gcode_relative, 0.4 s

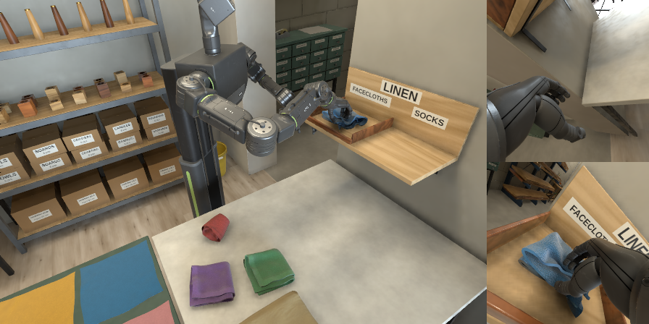R 525 108 347, 14 20 -97, 57 78 24, 30, tips 13 18 105, 17 61 105, 4 60 105, -10 59 102, -23 60 92. L 359 281 157, 13 0 -99, -99 1 -13, 60, tips 13 -3 104, 18 -76 105, 3 -75 105, -11 -76 102, -23 -77 91. Base. Camera 662 -978 907, -38 72 -58, 90 42 -8

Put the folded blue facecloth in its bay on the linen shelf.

T1 G91 G1 X1.1 Y0.6 Z4.4 A-1.3 B0.8 C0.0 S45.8
T1 M100 (thumb) -0.1 -3.8 0.0
T1 M100 (index) 0.4 6.3 -0.1
T1 M100 (middle) -0.9 6.3 -0.3
T1 M100 (ring) 0.0 5.9 0.1
T1 M100 (little) -0.1 5.2 0.1
T2 G91 G1 X0.0 Y0.0 Z0.0 A0.0 B0.0 C0.0 S59.7
